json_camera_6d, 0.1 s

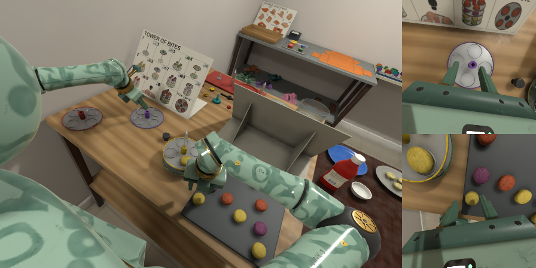R -2 171 589, -15 63 76, 97 22 0, 49. L -261 -133 821, 18 37 91, 74 56 -37, 46. Base. Camera 605, 16 -70 -70
{"right": {"position": [-0.002, 0.171, 0.589], "rotation": [0.166, -0.742, 0.649, 0.975, 0.223, 0.005], "gripper": 0.049}, "left": {"position": [-0.261, -0.133, 0.821], "rotation": [0.644, -0.745, 0.173, 0.743, 0.556, -0.372], "gripper": 0.046}, "base": [0.000, 0.000, 0.000]}

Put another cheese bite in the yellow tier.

{"right": {"position": [0.000, 0.188, 0.592], "rotation": [0.190, -0.733, 0.653, 0.971, 0.240, -0.014], "gripper": 0.049}, "left": {"position": [-0.261, -0.133, 0.821], "rotation": [0.644, -0.745, 0.174, 0.743, 0.556, -0.372], "gripper": 0.046}, "base": [0.000, 0.000, 0.000]}
